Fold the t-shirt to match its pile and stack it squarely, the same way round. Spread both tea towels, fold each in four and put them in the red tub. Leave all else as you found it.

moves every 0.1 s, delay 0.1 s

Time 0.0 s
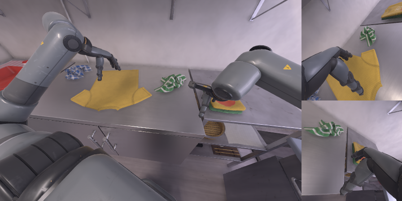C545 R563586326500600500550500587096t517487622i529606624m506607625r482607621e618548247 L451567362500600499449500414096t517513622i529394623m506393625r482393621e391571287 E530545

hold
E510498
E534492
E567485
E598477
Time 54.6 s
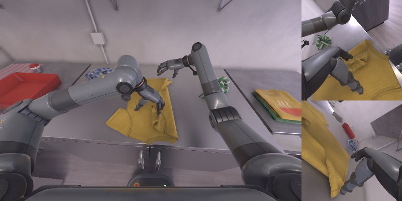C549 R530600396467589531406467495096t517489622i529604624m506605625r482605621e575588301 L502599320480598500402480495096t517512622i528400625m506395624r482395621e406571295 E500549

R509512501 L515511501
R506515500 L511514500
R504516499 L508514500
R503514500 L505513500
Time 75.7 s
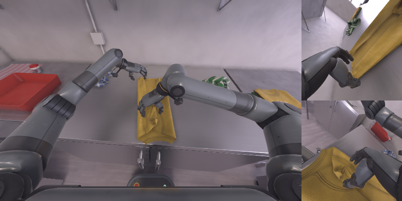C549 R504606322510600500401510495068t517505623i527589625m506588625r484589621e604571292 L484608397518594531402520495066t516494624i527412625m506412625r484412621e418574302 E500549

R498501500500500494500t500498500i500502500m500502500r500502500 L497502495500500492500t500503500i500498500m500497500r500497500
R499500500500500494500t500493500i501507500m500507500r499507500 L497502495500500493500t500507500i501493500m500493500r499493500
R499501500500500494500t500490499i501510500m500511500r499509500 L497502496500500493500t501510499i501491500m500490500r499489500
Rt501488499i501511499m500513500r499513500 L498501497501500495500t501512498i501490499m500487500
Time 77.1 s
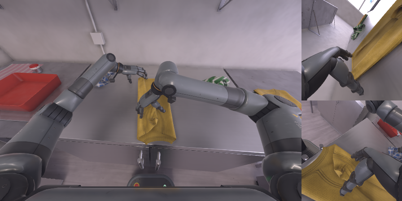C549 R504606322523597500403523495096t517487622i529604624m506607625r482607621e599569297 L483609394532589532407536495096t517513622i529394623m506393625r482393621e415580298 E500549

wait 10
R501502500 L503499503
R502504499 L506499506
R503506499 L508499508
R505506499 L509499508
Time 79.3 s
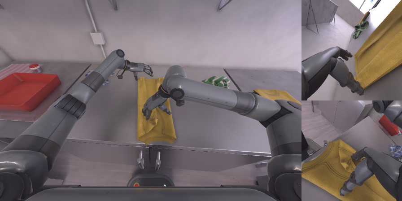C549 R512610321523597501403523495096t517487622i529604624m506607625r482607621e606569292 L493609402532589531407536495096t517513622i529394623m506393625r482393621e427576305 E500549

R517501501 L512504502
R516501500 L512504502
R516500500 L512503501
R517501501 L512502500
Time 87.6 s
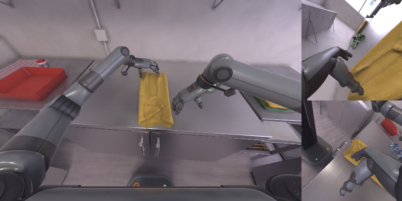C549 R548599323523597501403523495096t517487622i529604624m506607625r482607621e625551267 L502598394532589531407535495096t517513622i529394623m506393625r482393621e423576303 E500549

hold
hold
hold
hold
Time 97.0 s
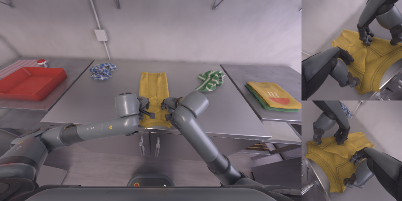C549 R526614327499600502466498594057t517510623i527584625m506584625r484584621e582621251 L494614327501600502475502403057t517490624i527416625m506416625r484417621e403593279 E500549

R500505499 L500506499e498498500
R500504500 L500505499e498498500
R500503500
Rt500500501 L500503500m500501500
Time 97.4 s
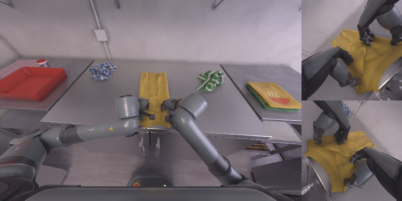C549 R526617327499600502466498594057t517510623i527584625m506584625r484584621e583621249 L494617328501600503475503403057t517490623i527416625m506416625r484417621e402593279 E500549

hold
Lt500501500i500500499
Rt500501500i500499500m500498500r500498500 Lt500499500i500501499m500502500r500501500
R500501501t500504500i500495500m500495500r500495500 L500503501t500495500i500505500m500505500r500505500
R500502502 L500503502i499506500
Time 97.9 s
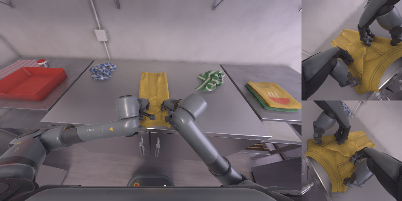C549 R526617327499600502466498594056t517511624i527583625m506583625r484583621e583621249 L494617328501600503475503403056t517490623i527417624m506417624r484417621e402593279 E500549

R500502503t500504500i500495500m500495500r500495500 L500502502m500505500r500505500
R500502504t500504500i500495500m500495500r500495500 L499502503t500496500i500505500m500505500r500505500
R500502504t500504500i499495500m500495500r500495500 L499503503t500496500i500505500m500505500r500505500
R500502503t500504500i499495500m500495500r500495500 L499503503t500496500m500505500r501506500
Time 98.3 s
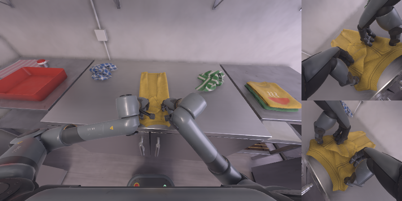C549 R525617328499600502466498594047t517514624i526577625m506577625r485577621e583621250 L494617329501600503475503403046t517485624i526423624m506423624r485423621e402593279 E500549

R500502503t500505500i499494500m500495500r500495500 L499502503t500496500i500504500m500505500r501506500
R500502503t500505500i499494500m500495500r500495500 L499502503t500496500i500504500m500504500r501506500
R500502504t500505500i499494500m500495500r500495500 L499503503t500496500i500504500m500504500r501506500
Rt500505500i499493500m500495500r500495500 L499503503t500496500i500504500m500504500r501506500
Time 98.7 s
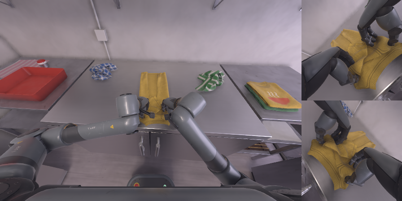C549 R525617329499600502466498594039t516517624i526572625m506572625r485571621e582621251 L494617330501600503475503403038t517482624i526426624m506427624r485430621e402593279 E500549

R500502503t500506500i499493500m500495500r500495500 L499502503t500495500i500504500m500504500r501506499
R501502503t500506500i499493500m500495500r500495500 L499502503t500495500i500504500m500504500r501506499
R501502504t500507500i499492500m500495500r500495500 L499503504t500495500i500504500m500504500r501506500
Rt500507500i499492499m500495500r500495500 Lt500495500i500504500m500504500
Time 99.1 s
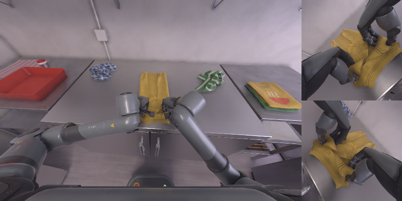C549 R525617331499600502466498594026t516522624i525564626m506565625r486565621e582621252 L494617331501600502475503403028t517477624i525431624m506432624r486438621e402593280 E500549

R500502503t500507500i499491499m500495500r500495500 L498502503t500495500i500504501m500504501r500505500
R500502504t501508500i499491499m500494500r500495500 L498502503t500495500m500504501r501506500
R501502504t501508499m500494499r500495500 L499503504t500494500i500504500m500504500r501506500
R501502503t500509499i499492499m500494500r500495500 L499503504t500494500i499506500m500505500r501506500
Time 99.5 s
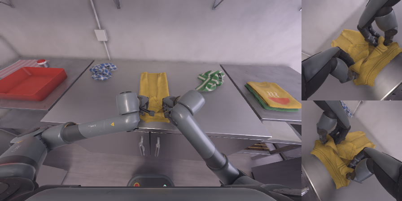C549 R525617332499600502466498594014t516528625i524556626m506560625r486559621e582621253 L494616332501600503475503403018t517472624i525436625m506437625r487444621e402592280 E500549

Rt500509499i499492498m500494500r500495500 Lt500494500i499506500m500505500r501506499
Rm500495500r500495500 Lt500494500i499505500m500505500r501506499
R501502501t500502499m500493499r500495500 Lt500493499i499507499m500505500
Ri500498499m500493499r501494500 Lt500492499i499507499m500505500
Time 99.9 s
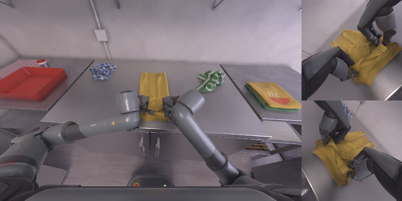C549 R525617332499600502466498594005t516532625i524552625m506555626r487553621e582621253 L494616333501600503475503403009t517468625i525441625m506442625r487450621e403592280 E500549

Rm500493499 Lt500496499i499507499m500506499
Rt502516496i499493497m500497497 Lt500497499i500502499m500506499
Rt503529490i499485494m500494495 Lm500507499
Rt505539482i498479490m500491493 Lt500494499i500502499m500502499
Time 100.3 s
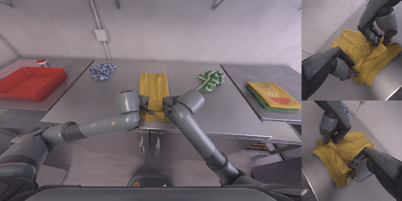C549 R525617332499600502466498594003t516532624i524551625m506552625r487548621e582621253 L494616333501600503475503403006t517468625i524444625m506446625r487452621e403592280 E500549

Lt501484495i499509497m500503497
Lt503471489i499516494m500507495
Lt505461481i498522490m500511494
Rt505536483 Lt505463482
Rm500488494
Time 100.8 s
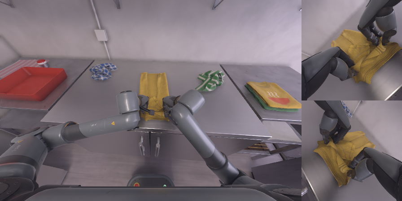C549 R525617332499600502466498594002t516534624i524551625m506554625r487548621e582621253 L494616333501600503475503403003t517465624i524446625m506446625r487452621e403592280 E500549

hold
hold
Ri498478490
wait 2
R501497502t506537483m500487494 L499498502
R501491504 L499492503
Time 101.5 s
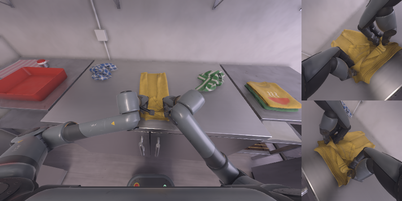C549 R525617332499600502466498594002t516534624i524551625m506554625r487548621e582621253 L494616333501600503475503403003t517465624i524445625m506446625r487452621e403592280 E500549

R501486506499500499500 L499487505
R500483506t506538482i498478489 L500483506499500501500
R500482507 L500482507
R501482508499500500500m500486493 L500481508499500500500
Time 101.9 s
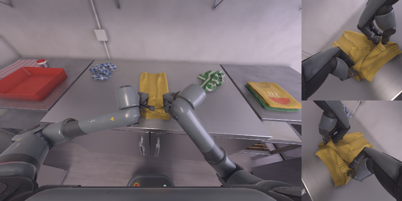C549 R525612334500600501466499594002t516534624i524551625m506554626r487548621e580620258 L494611334500600502475502403003t517465624i524445625m506446625r487452621e404591283 E500549

R501481510 L500481510
R500481512 L500481512
R500480514 L500480514499500500500
R500480516499500499500 L500480515
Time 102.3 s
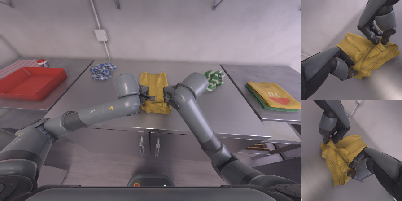C549 R525603338500600500466500594002t516535624i524551625m506554626r487548621e577617267 L494603339500600501475501403003t517465624i524445625m506446625r487452621e406588287 E500549

R500480519 L500479518499500500500
R500481522499500500500 L499480522
R500483524499500500500 L499482524499500501500
R500485525 L499485525
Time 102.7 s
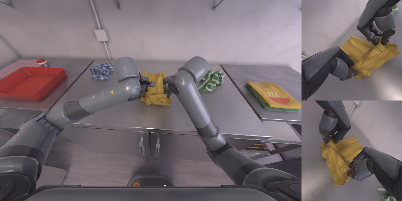C549 R525595346500600499466501594002t516535624i524551625m506554626r487548621e574612279 L494594346500600499475499403003t517465624i524445625m506446625r487452621e409583292 E500549

R501486528499500499500 L499486527499499500500
R500488529 L499488529
R500490531 L499491530499500500500e508486511
R500493532500500500500 L499493531
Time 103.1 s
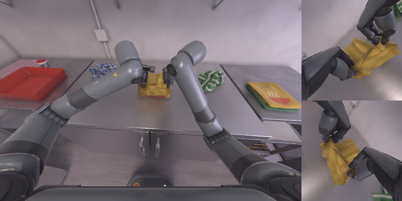C549 R525589358501600497466504594002t516535624i524551625m506554626r487548621e571604289 L494588358500600497475497403003t517465624i524445625m506446625r487452621e414578298 E500549

R500498532499500500500 L498497532500500501500
R500501531 L498501531500500501500
R500504531500500499500 L499504531499500500500
R501506531500500499500 L499506530
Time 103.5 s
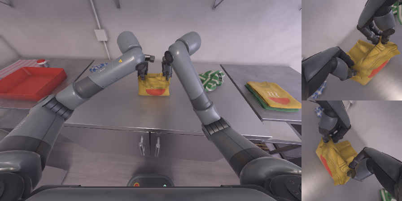C549 R525587370501600495466505594002t516535624i524551625m506554626r487548621e569597296 L494586370499600496475495403003t517465624i524446625m506446625r487452621e418573302 E500549

R501507529 L498507528500500500500
R501509527500501500500 L498509526500500501500
R500512525500501499500 L499512524
R500515523500500499500 L498515523500500500500
